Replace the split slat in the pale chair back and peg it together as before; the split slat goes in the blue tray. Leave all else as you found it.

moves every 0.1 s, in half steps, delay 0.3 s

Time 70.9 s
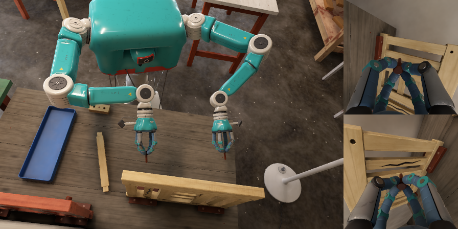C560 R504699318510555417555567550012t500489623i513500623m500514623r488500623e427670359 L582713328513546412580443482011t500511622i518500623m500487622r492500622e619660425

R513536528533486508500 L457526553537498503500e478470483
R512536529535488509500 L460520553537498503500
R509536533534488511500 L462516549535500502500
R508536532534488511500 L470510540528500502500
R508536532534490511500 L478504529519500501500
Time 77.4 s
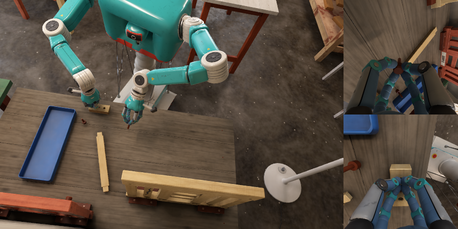C560 R436745391501600502578498563002t500493625i508500624m500508624r492500624e396690451 L483725361475582449537460416010t500511622i518500623m500488622r492500622e563651385

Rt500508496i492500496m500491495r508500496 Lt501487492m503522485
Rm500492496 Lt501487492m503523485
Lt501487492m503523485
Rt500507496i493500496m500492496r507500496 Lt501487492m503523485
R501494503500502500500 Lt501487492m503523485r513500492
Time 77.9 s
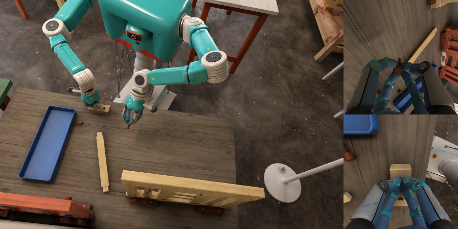C560 R436745391501600502578498563000t500493625i507500624m500507624r493500624e396690451 L483725361475582449537460416010t500511622i518500623m500488622r492500622e563651385

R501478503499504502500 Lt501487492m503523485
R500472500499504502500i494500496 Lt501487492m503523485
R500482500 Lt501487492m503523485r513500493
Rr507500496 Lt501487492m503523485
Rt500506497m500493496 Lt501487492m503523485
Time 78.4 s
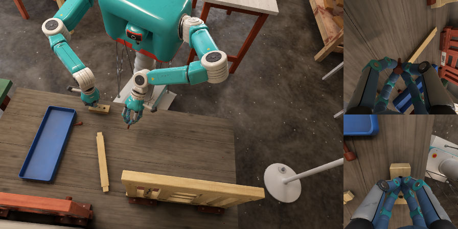C560 R436742391500600501579499561000t500494624i507500624m500507625r493500624e396689451 L483725361475582449537460416010t500511622i518500623m500488622r492500622e563651385

R499496502500504500500t500504497i495500497m500494496r505500497 Lt501487492m503523485
R499496502499510502500t500496499i503500499m500503498r497500499 Lt501487492m503523485
R496496499499518502500t500487499i513500500m500513499r487500500 Lt501487492m503523485
R494496498499528502500t500484499i516500500m500516499r483500500 Lt501487492m503523485
R491496499498534503500m500513500r486500500 Lt501487492m503523485
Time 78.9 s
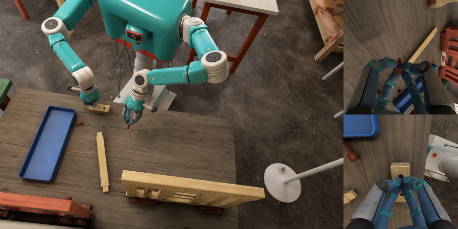C560 R436741391500600501581499558002t500492624i508500623m500508624r492500624e396689451 L483725361475582449537460416010t500511622i517500623m500488622r492500622e563651385

R491498499499536504500r492500500 Lt501487492m503523485
R491498496499538504500t500498500i503500500r497500500 Lt501487492m503523485
R491498496498538503500 Lt501487492m503523485
R491498499498536503500 Lt501487492m503523485
R491498499498536503500t500501500i499500500r501500500 Lt501487492m503523485
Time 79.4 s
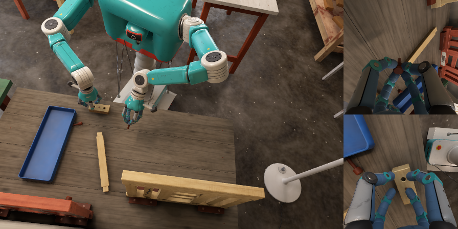C560 R433741390497600501595502531033t500476623i523500623m500523623r477500623e396689451 L483725361475582449537460416010t500511622i517500623m500488622r492500622e563651385

R492498497498536503500 Lt501487492m503523485
R492498497496536502500 Lt501487492m503523485
R489498498495536504500 Lt501487492m503523485
R489496498495536504500 Lt501487492m503523485
R489496498498538503500 Lt501487492m503523485
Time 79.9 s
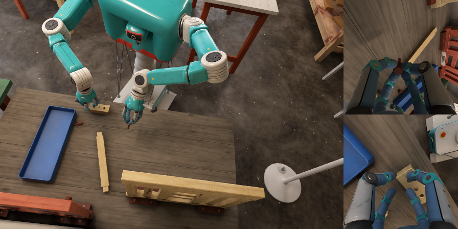C560 R431742389495600501600505497033t500477623i523500623m500523623r477500623e396690451 L483725361475582449537460416010t500511622i517500623m500488622r492500622e563651385

R489496498498538503500e501494498 Lt501487492m503523485
R491498499496536502500 Lt501487492m503523485
R489496498495536504500 Lt501487492m503523485
R489496498495536504500 Lt501487492m503523485
R491496496495536504500 Lt501487492m503523485
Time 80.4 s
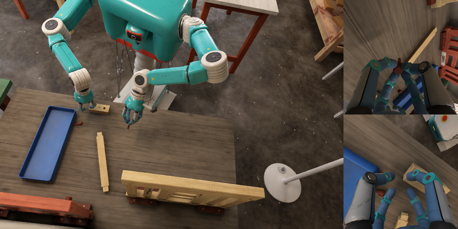C560 R427741388491600500592508463032t500477623i522500623m500523623r477500623e396689451 L483725361475583449537460416010t500511622i517500623m500488622r492500622e563651385

R491498499494536501500 Lt501487492m503523485
R491498499494536501500 Lt501487492m503523485
R489496498495536504500 Lt501487492m503523485
R491496496495538504500 Lt501487492m503523485
R491496496493538503500 Lt501487492m503523485
